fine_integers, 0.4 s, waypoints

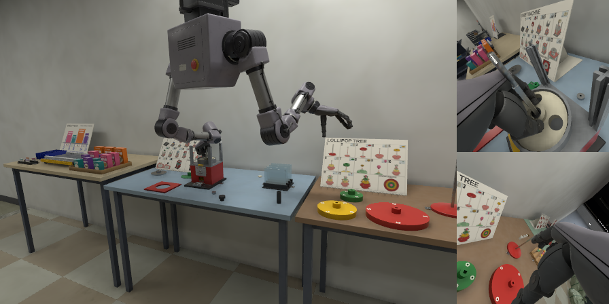R 480 -354 354, 5 -39 -92, 70 -64 30, 96, tips 15 -12 123, 26 105 124, 5 106 125, -16 106 122, -40 102 103. L 272 383 166, 22 3 -98, 11 -99 -1, 15, tips 15 -27 125, 22 -69 126, 5 -45 63, -12 -43 55, -28 -41 51. Base. Camera -741 -953 524, 66 73 -20, 74 -67 -4
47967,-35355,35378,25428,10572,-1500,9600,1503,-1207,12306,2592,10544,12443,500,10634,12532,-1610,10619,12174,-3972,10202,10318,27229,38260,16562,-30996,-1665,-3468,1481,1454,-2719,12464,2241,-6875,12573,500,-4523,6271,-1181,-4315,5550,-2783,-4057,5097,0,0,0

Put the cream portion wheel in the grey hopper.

47971,-35355,35381,25429,10572,-1498,9600,1499,-1201,12307,2591,10539,12445,500,10631,12533,-1610,10615,12175,-3972,10200,10320,27269,38285,16128,-30998,-1663,-3456,35,1859,-4834,11863,2044,-4709,11874,500,-4525,6263,-1161,-4324,5552,-2764,-4068,5099,-2,-22,-1
